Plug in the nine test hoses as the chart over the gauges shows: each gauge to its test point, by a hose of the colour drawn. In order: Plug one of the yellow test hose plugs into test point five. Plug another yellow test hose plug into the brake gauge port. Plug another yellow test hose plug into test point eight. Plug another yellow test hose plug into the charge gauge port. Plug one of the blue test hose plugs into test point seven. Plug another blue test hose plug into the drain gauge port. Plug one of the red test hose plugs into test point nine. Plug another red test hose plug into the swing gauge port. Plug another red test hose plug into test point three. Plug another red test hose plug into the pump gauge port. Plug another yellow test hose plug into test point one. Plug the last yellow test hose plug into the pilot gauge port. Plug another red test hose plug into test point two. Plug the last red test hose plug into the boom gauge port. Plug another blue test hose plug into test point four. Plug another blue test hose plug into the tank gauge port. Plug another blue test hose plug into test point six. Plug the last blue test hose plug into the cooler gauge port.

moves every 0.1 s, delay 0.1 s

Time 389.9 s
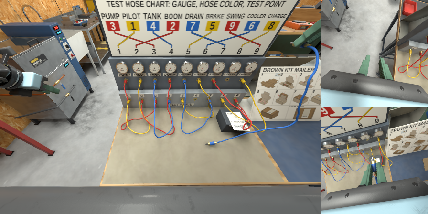C547 R599527341500591541600499501014e631515260 L388569344501582557600500499027e353531245 E500547

R469546479503500500500
R469548474503500500500
R468548474503500501500
R467549479503500501500
R467550484503500501500
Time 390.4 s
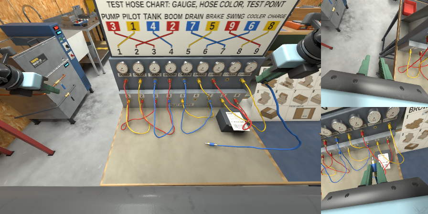C547 R581552331500588547600499500014e636524255 L388569344501582557600500499027e353531245 E500547

R466551491504500501500e494507514
R466551499504501500500
R468550509504500500500
R470551519503500501500
R475548530503500501500
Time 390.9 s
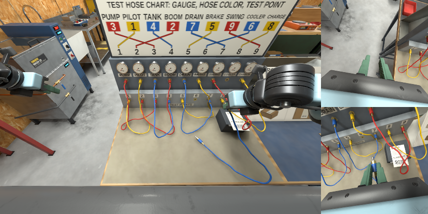C547 R563581329501585553600499499014e632530266 L388570345501582557600500499027e353531245 E500547

R480544538503500500500e475516535
R484540545e474515532
R488536549502500500500e474516528
R493530549e475514523
R497527545
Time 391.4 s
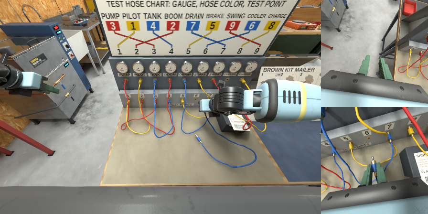C547 R553604350500582557600500499014e618539284 L388569344501582557600500499027e353531245 E500547

R499518536
R500512524
R501504513
hold
R502499501
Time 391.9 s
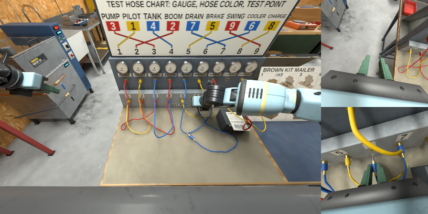C547 R551614366500582557600500499014e609544291 L388569344501582557600500499027e353531245 E500547

hold
hold
hold
R500500500
hold
